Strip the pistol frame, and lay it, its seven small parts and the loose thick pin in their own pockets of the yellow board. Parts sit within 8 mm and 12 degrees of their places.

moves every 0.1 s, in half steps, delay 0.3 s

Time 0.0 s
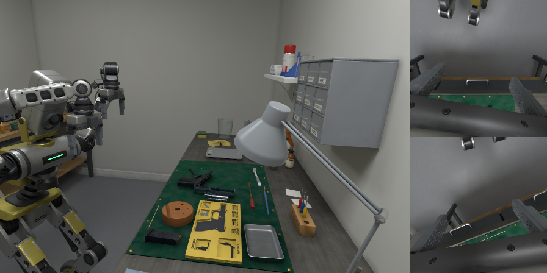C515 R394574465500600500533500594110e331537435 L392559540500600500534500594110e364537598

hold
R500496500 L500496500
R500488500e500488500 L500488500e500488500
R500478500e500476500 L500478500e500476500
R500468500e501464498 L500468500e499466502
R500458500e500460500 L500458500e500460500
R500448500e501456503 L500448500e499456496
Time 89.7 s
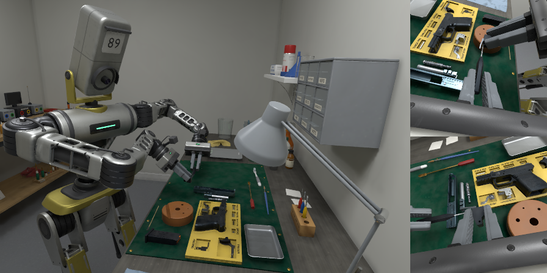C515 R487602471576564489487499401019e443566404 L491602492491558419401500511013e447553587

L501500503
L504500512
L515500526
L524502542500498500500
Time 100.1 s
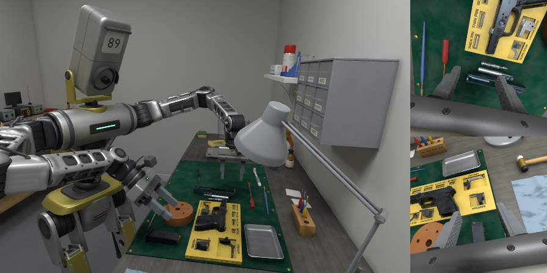C515 R480598407576564491489499401059e401548351 L528600473500600499401500511060e500531536

hold
hold
hold
hold
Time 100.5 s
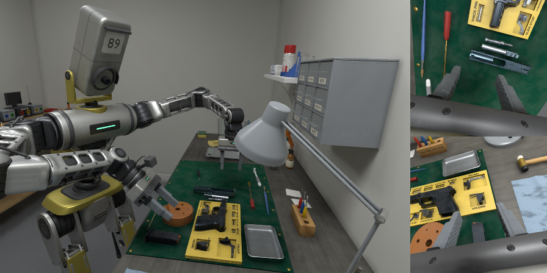C515 R480598407576564491489499401059e401548351 L528597486500600500401500511060e495533549

hold
hold
hold
hold
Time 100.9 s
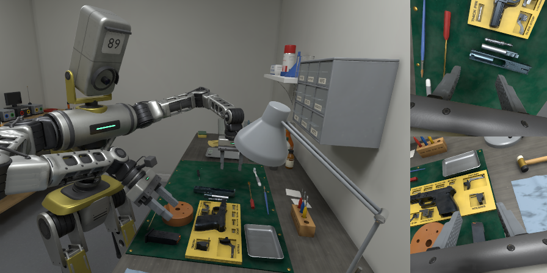C515 R480598407576564491489499401059e401548351 L528597486500600500401500511060e495533549

hold
hold
hold
hold
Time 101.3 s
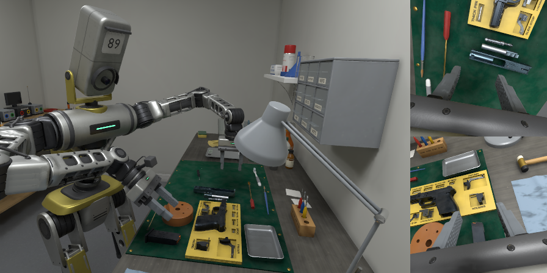C515 R480598407576564491489499401059e401548351 L528597486500600500401500511060e495533549

done
